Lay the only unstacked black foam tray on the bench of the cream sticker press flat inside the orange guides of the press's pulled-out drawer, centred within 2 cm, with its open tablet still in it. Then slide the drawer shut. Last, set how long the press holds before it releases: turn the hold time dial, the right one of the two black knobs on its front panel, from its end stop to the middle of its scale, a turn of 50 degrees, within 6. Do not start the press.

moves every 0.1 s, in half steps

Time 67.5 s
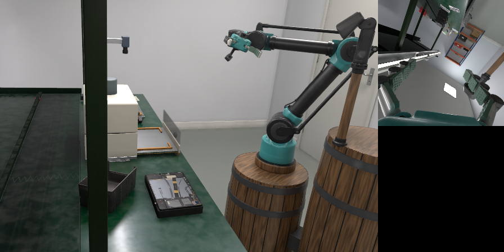C520 R558536582502507400595530504116

R501498498
R496506495504500502500
R488518494507498504500
R475536487513496509500
R463556481524494515500
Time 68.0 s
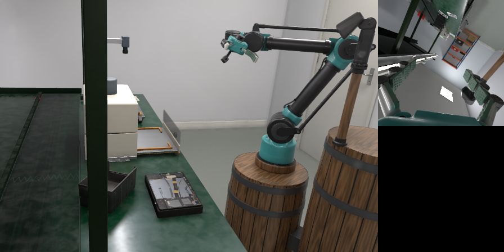C520 R554542580504515401594534509116

R453568478529492517500
R449574476531492518500
R448576475533494519500
R448576475533494519500
R449576476533494519500
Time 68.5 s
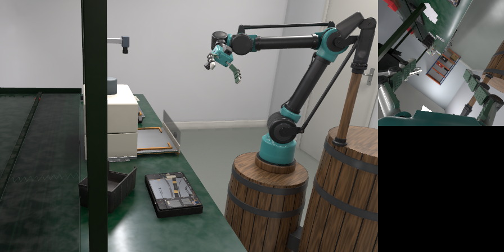C520 R539564573506543410585545528116

R448574478533494519500
R447574477533494519500
R447574477533494519500
R449574476533494519500
R449574476533494519500
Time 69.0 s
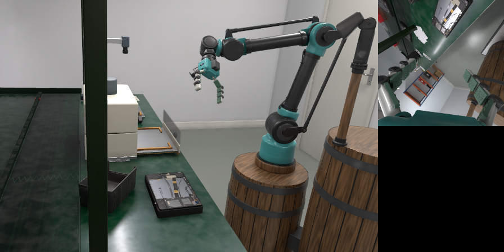C520 R525585567502569428574548548116

R447574477533494519500
R447574477533494519500
R448574478532492521500
R448572478530492520500
R448572478531494518500
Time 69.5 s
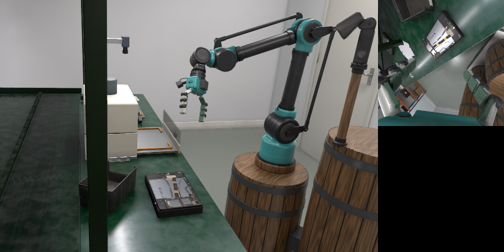C520 R510607560493587451561543567116

R448572478533494519500
R447572477532494521500
R448572478530492520500
R448570478531492518500
R448570478531492518500
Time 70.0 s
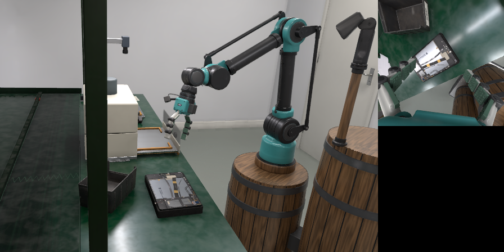C520 R495628554479595478548530582116

R448570478531492518500
R448570478530494520500
R449570476530492520500
R449570476531492518500
R450568479531494518500
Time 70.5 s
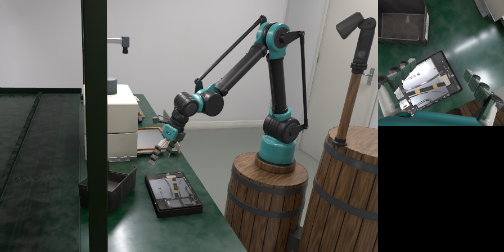C520 R479649547463593504538512592116

R452566480529494517500
R462552482524494515500
R474534489517496511500
R487516495508498506500
R496504498
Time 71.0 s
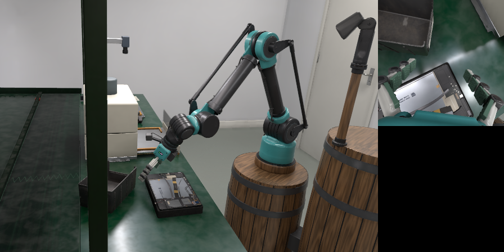C520 R471660544453587517534500594116

hold
hold
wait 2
R504494502
hold
hold
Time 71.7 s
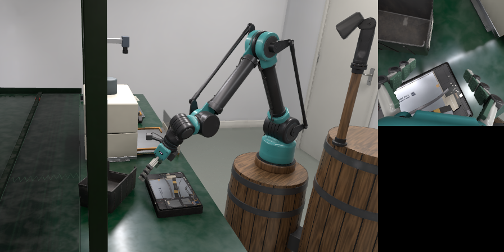C520 R471660544453587517534500594116

hold
R503504499
R502514501
R504528502
R504536502
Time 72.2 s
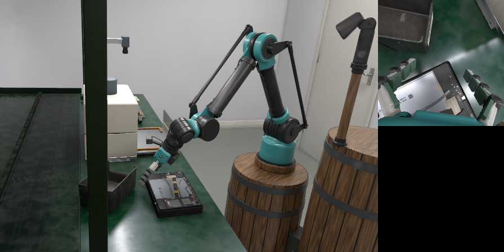C520 R472665544453587516534500594116

R510532498
R519522494
R531508489500504500500
R541500485501508498500
R553498480501510498500
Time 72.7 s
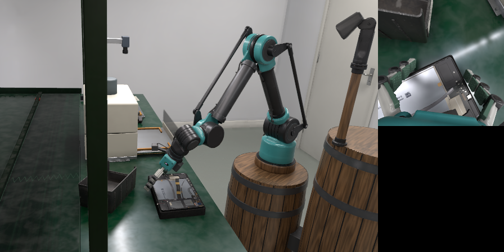C520 R479669541454587519537500593116

R559498479500512500500
R559498479500512500500
R559498477500514500500
R559498477500514500500
R559498474500514500500
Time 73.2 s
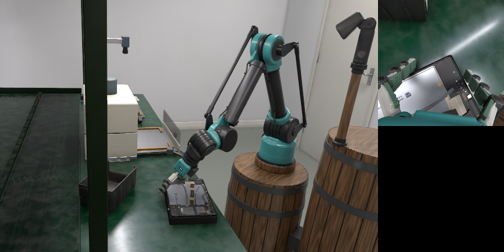C520 R494669535456586524548500587116

R557498473500514500500
R558498471501512498500
R556498471501512498500
R554498470500514500500
R552498469500514500500
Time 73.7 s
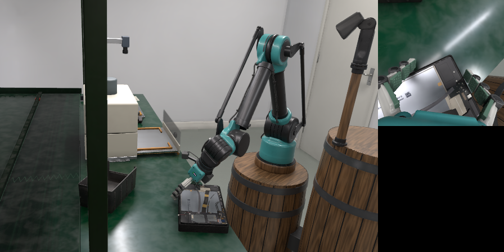C520 R509669527459586530559500581116

R553498467501514498500
R552498464501512498500
R551498463500512500500
R544498467498512499500
R537498472498510499500
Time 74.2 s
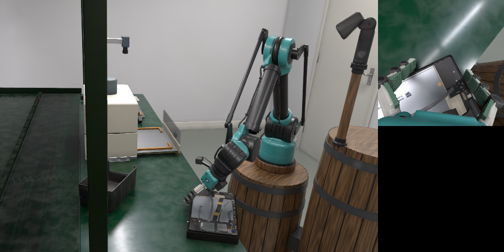C520 R521669519463587534568500573116

R528498481500506500500
R517498489500504500500
R508498493
hold
hold
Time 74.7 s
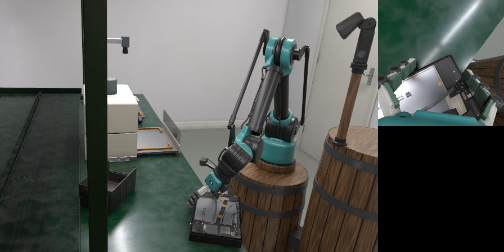C520 R524669516464587535570500571116

R502488501503496499500
R499476502506492501500
R497454505512484502500
R496440507517476502460
R501440503521474504460
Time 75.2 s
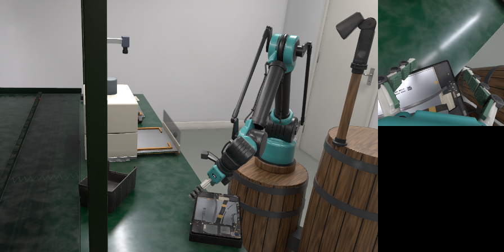C520 R524659517458582538559492581116

R510448494522474505460
R524466483523474503500
R536480474525474504460
R542488468527474505460
R543492469526476502471
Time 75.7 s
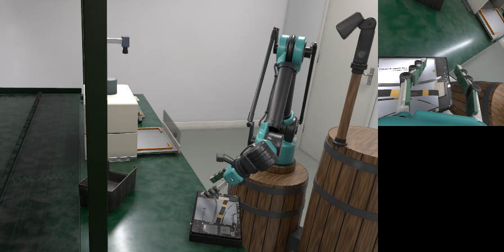C520 R532652511445571544538474589067

R543492469526476502500
R544490467526476502500
R544490467526476502500
R543492469526476502500
R543492469526478502500
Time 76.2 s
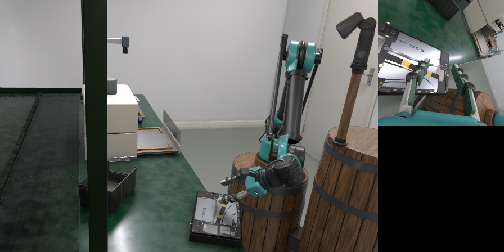C520 R544650501433558546517452586060

R544492467525476504500
R544492467525476504500
R542490468526476502500
R542492468526476502500
R543494470528478503500
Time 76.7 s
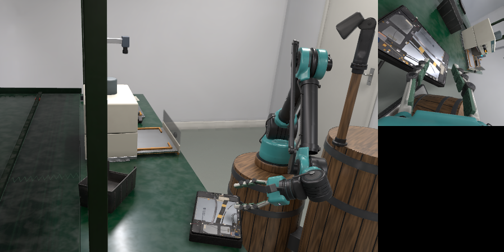C520 R554649493422546542502434575060

R539500473528478503500
R534508477527480505500
R531516484529482506500
R528522490530482507500
R525526495530484507500
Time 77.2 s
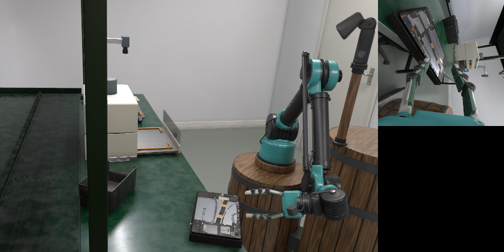C520 R564653487412529537492414550060

R522530496530486507500
R516530495530486507500
R511530497532486508500
R504532500532488508500
R499532502531490509500
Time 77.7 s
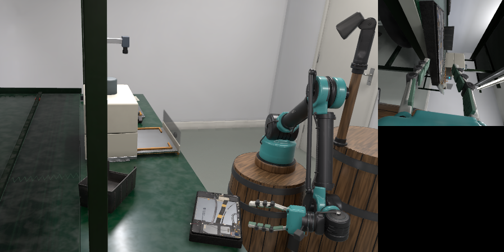C520 R567662486406512531495402520060

R496530503529490509500
R496528503528490508500
R497520501521494507500
R498512499513496505500
R499504502
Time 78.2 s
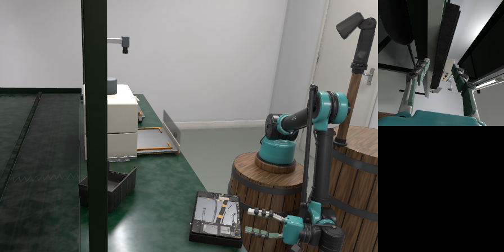C520 R566668486403500526500400500060

hold
hold
hold
R496498503
R489498503
R479498505
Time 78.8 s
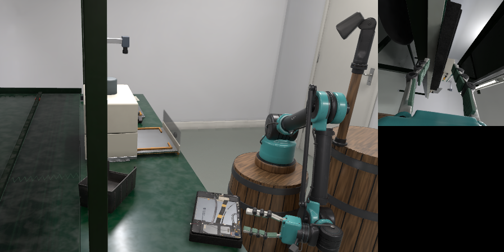C520 R564669487403500526500400500060

R471498508
R468496510
R468496510500500500460
R477496509500500500460
R487498507500500500460
